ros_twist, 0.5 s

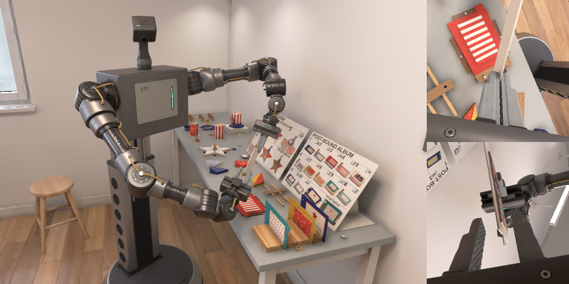R 520 120 196, -25 91 34, -91 -34 25, 32. L 473 271 237, -6 -47 -88, -91 -34 25, 0. Base. Camera 1195 -789 731, -64 69 -34, 73 69 1

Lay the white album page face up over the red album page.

right_twist: {linear: {x: 0.000, y: 0.002, z: 0.000}, angular: {x: 0.02, y: -0.01, z: 0.00}}
right_gripper: {position: 0.000}
left_twist: {linear: {x: 0.000, y: 0.000, z: 0.000}, angular: {x: 0.00, y: 0.00, z: 0.00}}
left_gripper: {position: 0.000}
cmd_vel: {linear: {x: 0.000, y: 0.000}, angular: {z: 0.000}}
